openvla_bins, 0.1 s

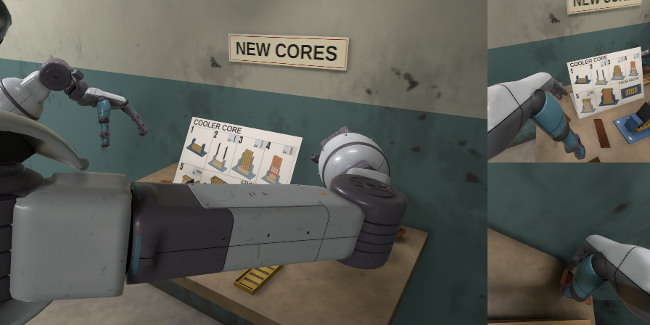R 370 145 1120, 16 97 19, 80 -24 56, 19, tips 21 31 153, 23 86 154, 9 54 84. L -364 -84 1164, 36 93 12, -58 32 -75, 119, tips 21 14 152, 30 -130 154, 6 -130 154. Base. Camera 612, -1 -93 -38

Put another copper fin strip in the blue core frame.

125 111 120 137 123 135 8 128 128 128 128 128 128 128 128 127 128 128 128 128 128 128 255 128 128 128 128 128 128 128 128 128 128 128 128
